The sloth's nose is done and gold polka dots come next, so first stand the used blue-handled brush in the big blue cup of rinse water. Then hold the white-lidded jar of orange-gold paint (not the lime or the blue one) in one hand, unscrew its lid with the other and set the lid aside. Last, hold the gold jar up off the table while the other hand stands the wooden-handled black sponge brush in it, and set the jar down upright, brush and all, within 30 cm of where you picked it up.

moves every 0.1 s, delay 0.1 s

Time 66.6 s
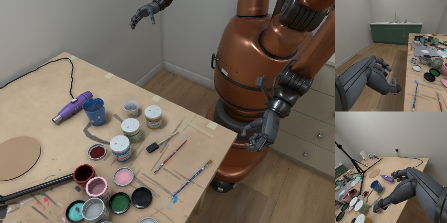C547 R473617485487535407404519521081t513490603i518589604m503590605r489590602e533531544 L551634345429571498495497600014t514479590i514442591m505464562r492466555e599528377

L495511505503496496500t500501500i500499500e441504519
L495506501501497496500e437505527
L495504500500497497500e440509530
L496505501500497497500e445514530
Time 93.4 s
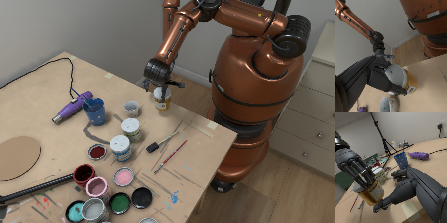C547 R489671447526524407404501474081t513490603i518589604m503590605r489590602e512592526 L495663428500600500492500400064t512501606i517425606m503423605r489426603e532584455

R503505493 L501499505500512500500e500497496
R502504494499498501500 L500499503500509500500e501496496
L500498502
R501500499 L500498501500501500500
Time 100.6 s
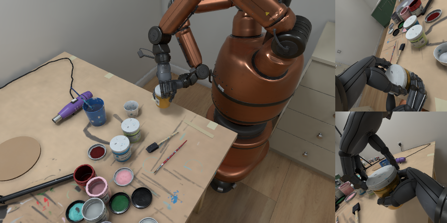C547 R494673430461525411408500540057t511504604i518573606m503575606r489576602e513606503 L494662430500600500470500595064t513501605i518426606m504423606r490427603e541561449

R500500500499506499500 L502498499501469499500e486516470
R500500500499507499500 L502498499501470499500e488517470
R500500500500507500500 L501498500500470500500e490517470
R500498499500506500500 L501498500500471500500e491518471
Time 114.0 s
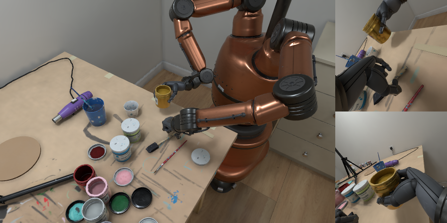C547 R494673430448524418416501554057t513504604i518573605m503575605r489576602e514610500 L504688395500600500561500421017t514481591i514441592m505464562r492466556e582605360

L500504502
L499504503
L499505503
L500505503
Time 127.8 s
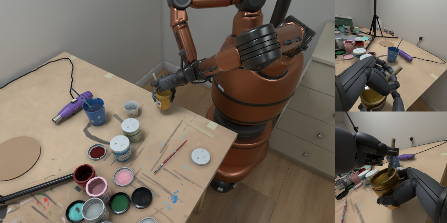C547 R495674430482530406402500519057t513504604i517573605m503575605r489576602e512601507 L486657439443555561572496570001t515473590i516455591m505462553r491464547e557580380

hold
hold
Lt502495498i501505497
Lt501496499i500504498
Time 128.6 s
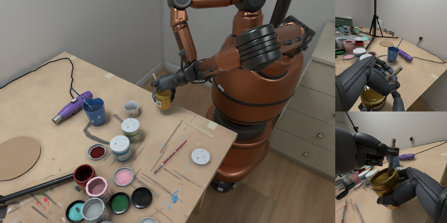C547 R495674430482530406402500519057t513504604i517573605m503575605r489576602e512601507 L486657439443555561572496570002t516473591i516455591m505462553r491464547e557580380

hold
Lr500500501
Lm500500501
Lr500500501
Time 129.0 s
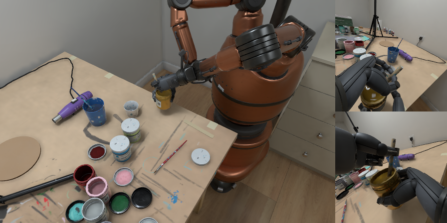C547 R495674430482530406402500519057t513504604i517573605m503575605r489576602e512601507 L486657439443555561572496570002t515473591i516455591m505463554r491464549e556580380

hold
Lm500500501
hold
Lr500501501
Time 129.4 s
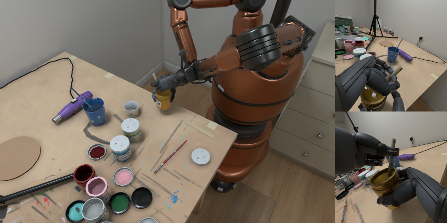C547 R495674430482530406402500519057t513504604i517573605m503575605r489576602e512601507 L486657439443555561572496570002t515473591i516455591m505463555r491464549e556580380

hold
hold
hold
hold
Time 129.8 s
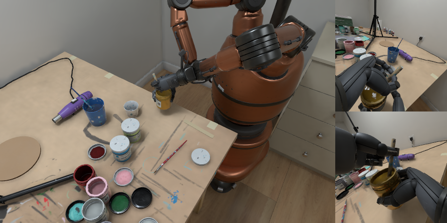C547 R495674430482530406402500519057t513504604i517573605m503575605r489576602e512601507 L486657439443555561572496570002t515473591i516455591m505463556r491465550e556580380

hold
hold
hold
hold
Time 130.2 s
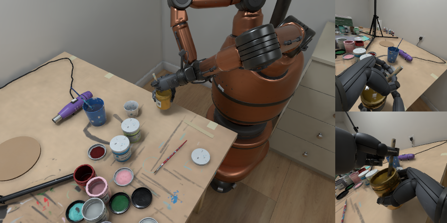C547 R495674430482530406402500519057t513504604i517573605m503575605r489576602e512601507 L486657439443555561572496570002t515473591i516455591m505463556r491465550e556580380

hold
hold
hold
hold
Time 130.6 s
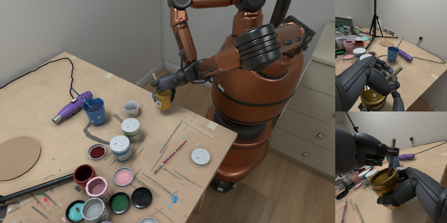C547 R495674430482530406402500519057t513504604i517573605m503575605r489576602e512601507 L486657439443555561572496570002t515473591i516455591m505463556r491465550e556580380

hold
hold
hold
hold
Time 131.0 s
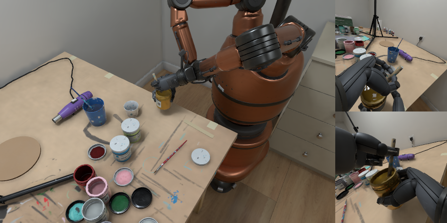C547 R495674430482530406402500519057t513504604i517573605m503575605r489576602e512601507 L486657439443555561572496570002t515473591i516455591m505463556r491465550e556580380

hold
hold
hold
hold
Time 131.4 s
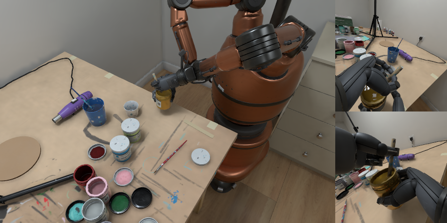C547 R495674430482530406402500519057t513504604i517573605m503575605r489576602e512601507 L486657439443555561572496570002t515473591i516455591m505463556r491465550e556580380

hold
hold
Lt500498499i500501499
Lt500499500i500501500
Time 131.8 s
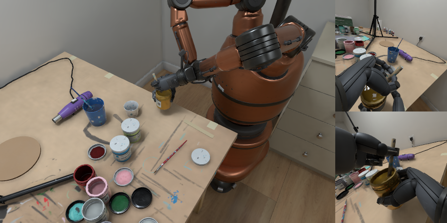C547 R495674430482530406402500519057t513504604i517573605m503575605r489576602e512601507 L486657439443555561572496570002t515473591i516455591m505463556r491465550e556580380

Lt500502500i500498500
Lt500504500i500496500
Lt500507500i499489500m500500501r500500501
Lt499512501i498484500m500501503r500501503
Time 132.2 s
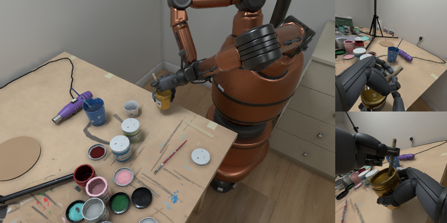C547 R495674430482530406402499519057t513504604i517573605m503575605r489576602e512601507 L487657439443555561572496570006t515476591i516452591m505463556r491465550e557580380

Lt498508501i498487500m500500504r500501504
Lt499504500m500500505r500500504
Lt499500499m500500504r500500503
hold
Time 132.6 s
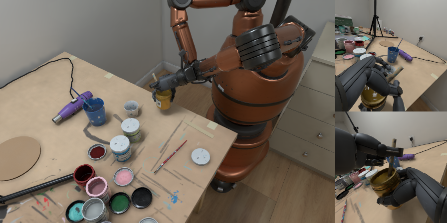C547 R495674430482530406402500519057t513504604i517573605m503575605r489576602e512601507 L487657439443555561572496570022t514484591i514437592m505463561r491466555e556580380

hold
hold
Rt503540491i500478497m501485498r501495500 L506492494t498505500i499495500
Rt502535493i500481498m501487498 L512484487
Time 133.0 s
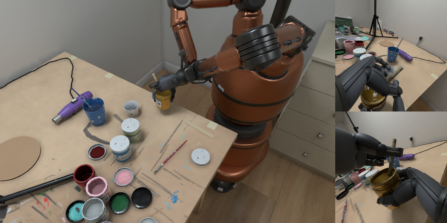C547 R495674430482530406402500519057t513504604i517573605m503575605r489576602e512601507 L487656438443555561572496570022t513485591i513436592m505463562r492466555e558579379

R501499500t502531495i500483499m500488499r501496500 L514480482t499505500
R501500500t501528496i500485499m500489499r500497500 L513479478i500498500
R500506500t501526497i500486499m500490499 L512477471t501501500
R500512500t501525497 L511476464
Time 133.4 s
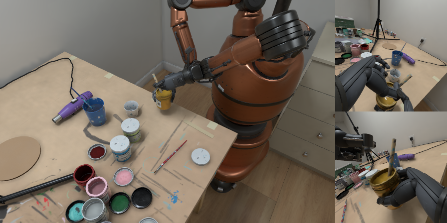C547 R495675430482530406402500519058t513504604i518573605m503575605r489576602e512601507 L492648430443555561572496570029t512489591i513432592m505463562r492466555e566571377

R500514500499500499500t501524497i500487499m500491499 L510476462
R500514500t501523498i500488499 L509478465
R500512501 L507482472
R501511501t501522498r501498500 L505487479
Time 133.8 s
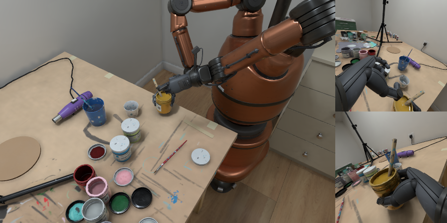C547 R495682430483529406402501518058t513503604i518573605m503575605r489576602e513608506 L497638413443555561572496570029t513489591i513432592m505463562r492466555e586558376

R500506500i500489500 L503493488
hold
L500499500
Rr500498500
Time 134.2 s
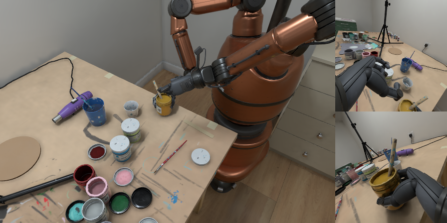C547 R495684429482529406402501519058t513503604i518573605m503575605r489576602e513609506 L497636410443555561572496570029t513489591i513432592m505463562r492466555e589556376

Rt501520499i500490500m501493500
R500501500t501516500i500492500
R500503500t501514500i500493500m501494500r500499500
R500504501t501512500i500495500m500495499
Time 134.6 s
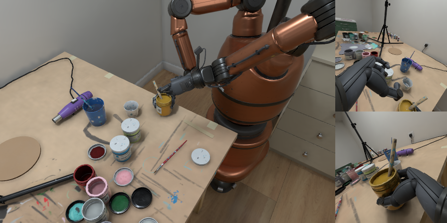C547 R495684429482529406402501518059t512503604i518573605m503575606r489576602e513610506 L497636410443555561572496570029t513489591i513432592m505463562r492466555e589556376

R500504501t501511500
R501504500i500496500
R501504500t501510500m500496500
R501505500
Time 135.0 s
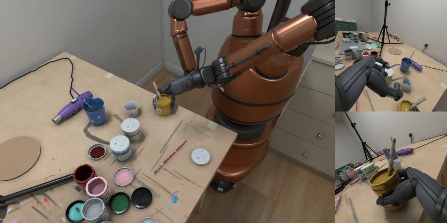C547 R495686430482529406402500519059t514502604i518573605m503575605r489576602e513611506 L497636410443555561572496570029t513489591i513432592m505463562r492466555e589556376

R500499500t499509500
Rr500499500
hold
hold
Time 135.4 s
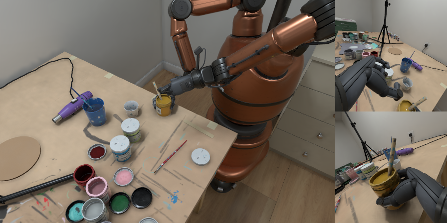C547 R495686429482529406402501518059t514502604i518573605m503575605r489576602e513611506 L497636410443555561572496570029t513489591i513432592m505463562r492466555e589556376

hold
hold
R501500500
R501501500i500496500
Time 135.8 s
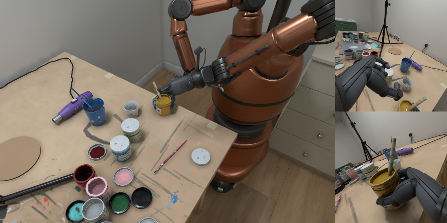C547 R495686430482529406402501519059t513502604i518573605m503575605r489576602e513611506 L497636410443555561572496570029t513489591i513432592m505463562r492466555e589556376

Rt499508500
hold
hold
Rt498501500i500499500m500502500r500502500
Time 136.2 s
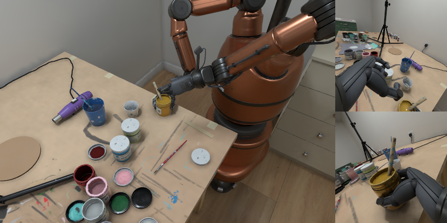C547 R495686429482529406402501519059t514502604i518574605m503575605r489576602e513611506 L497636410443555561572496570029t513489591i513432592m505463562r492466555e589556376

Ri500502500
hold
Rt498501500i500502500m500502500r500502500
hold
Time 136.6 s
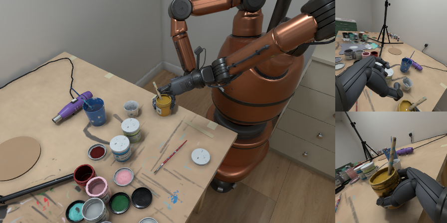C547 R495686429483529406402501518062t512502604i518576605m503578605r489578602e513611506 L497636410443555561572496570029t513489591i513432592m505463562r492466555e589556376

Ri500502500
Rm500502500r500502500
hold
Rt499500500i500502500
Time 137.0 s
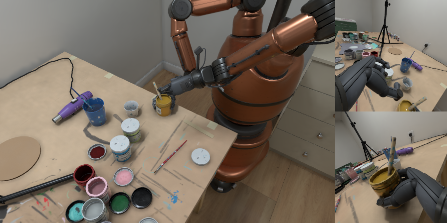C547 R495686429483529406402501518064t512502604i518578605m503580605r489580602e513611506 L497636410443555561572496570029t513489591i513432592m505463562r492466555e589556376

Rm500502500r500502500
hold
Ri500502500
Rt501494501i500504501m500502500r500502500
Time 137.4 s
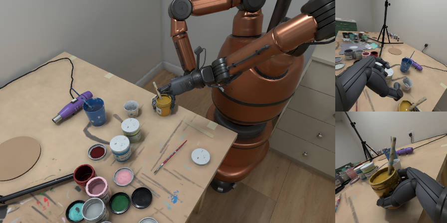C547 R495686429482529406402501519066t511501604i518579605m503581606r489582602e513611506 L497636410443555561572496570029t513489591i513432592m505463562r492466555e589556376

Rt502487499i500509499m500508500r501506500
hold
Rt501493499i499505499r500505500
Rr500503500
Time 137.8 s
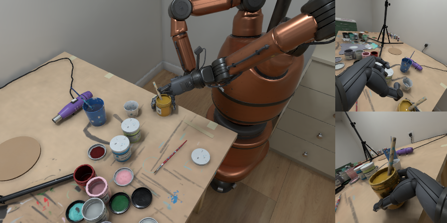C547 R495686429482529406402501519081t513489603i518588604m503589606r490588602e513611506 L497636410443555561572496570029t513489591i513432592m505463562r492466555e589556376

hold
hold
hold
hold
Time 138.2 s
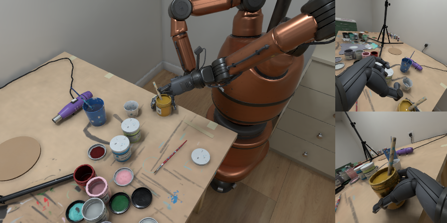C547 R495686429482529406402501519081t513489603i517589604m503589606r490590602e513611506 L497636410443555561572496570029t513489591i513432592m505463562r492466555e589556376

hold
hold
hold
R500500501
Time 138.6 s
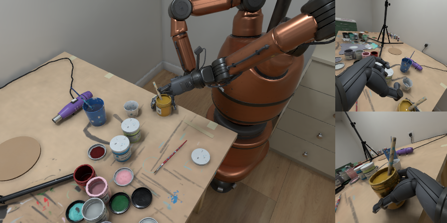C547 R495686429482529406402501519081t513489603i517589604m503589606r490590602e513611506 L497636410443555561572496570029t513489591i513432592m505463562r492466555e589556376

R501500503
R501499506
R501498510
R502498514
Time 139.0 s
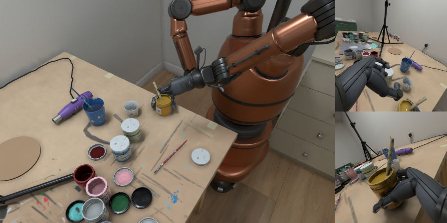C547 R495686432482529406402501519081t513489603i517589604m503589606r490590602e512611507 L497636410443555561572496570029t513489591i513432592m505463562r492466555e589556376

R505497526
R507493538
R508486542
R507480538
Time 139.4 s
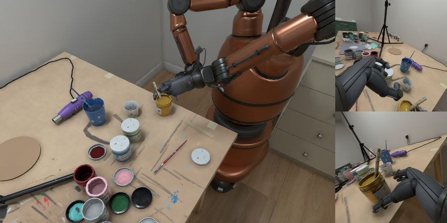C547 R498682446482529406402501519081t513489603i517589604m503589606r490590602e511606517 L497636410443555561572496570029t513489591i513432592m505463562r492466555e589556376

R506481531
R505485523
R503491512
R501497504
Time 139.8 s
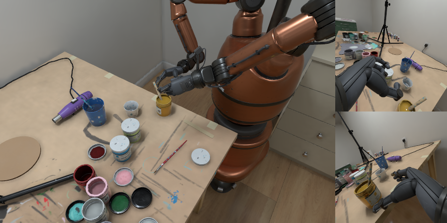C547 R500676456482529406402501519081t513489603i517589604m503589606r490590602e511600524 L497636410443555561572496570029t513489591i513432592m505463562r492466555e589556376

hold
hold
hold
hold
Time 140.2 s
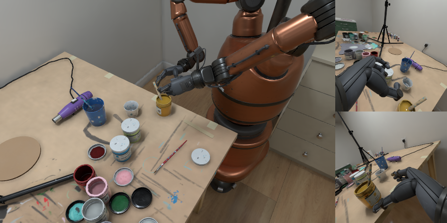C547 R500676457482529406402501519081t513489603i517589604m503589606r490590602e511600525 L497636410443555561572496570029t513489591i513432592m505463562r492466555e589556376

hold
R499500499e500499496
hold
R500500500
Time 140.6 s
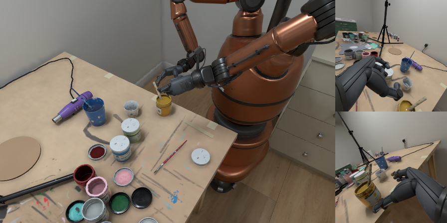C547 R500676456483529406402501518081t513489603i517589604m503589606r490590602e511599525 L497636410443555561572496570029t513489591i513432592m505463562r492466555e589556376

hold
hold
hold
hold
